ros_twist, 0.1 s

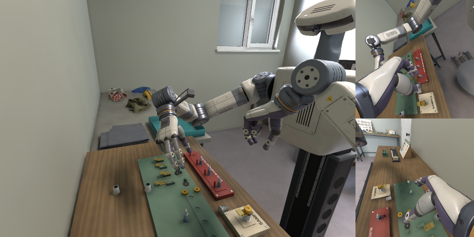R 553 -11 150, -34 38 -86, 59 80 13, 96, tips 15 -12 123, 23 106 124, 6 106 125, -10 40 66, -21 39 60. L 360 81 212, 0 0 -100, -23 97 0, 25, tips 15 -27 124, 24 -67 125, 6 -67 125, -10 -40 66, -21 -39 59. Base. Camera 740 439 457, -32 -88 -35, -94 34 0

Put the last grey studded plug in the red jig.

right_twist: {linear: {x: 0.033, y: 0.151, z: -0.050}, angular: {x: -0.50, y: -0.43, z: 0.16}}
right_gripper: {position: 0.096}
right_thumb: {thumb_x: 0.000, thumb_y: 0.000, thumb_z: 0.000}
right_index: {index_x: 0.000, index_y: 0.000, index_z: 0.000}
right_middle: {middle_x: 0.000, middle_y: 0.000, middle_z: 0.000}
right_ring: {ring_x: 0.000, ring_y: 0.000, ring_z: 0.000}
right_little: {little_x: 0.000, little_y: 0.000, little_z: 0.000}
left_twist: {linear: {x: 0.000, y: 0.000, z: 0.000}, angular: {x: 0.00, y: 0.00, z: 0.00}}
left_gripper: {position: 0.025}
left_thumb: {thumb_x: 0.000, thumb_y: 0.000, thumb_z: 0.000}
left_index: {index_x: 0.000, index_y: 0.000, index_z: 0.000}
left_middle: {middle_x: 0.000, middle_y: 0.000, middle_z: 0.000}
left_ring: {ring_x: 0.000, ring_y: 0.000, ring_z: 0.000}
left_little: {little_x: 0.000, little_y: 0.000, little_z: 0.000}
cmd_vel: {linear: {x: 0.000, y: 0.000}, angular: {z: 0.00}}
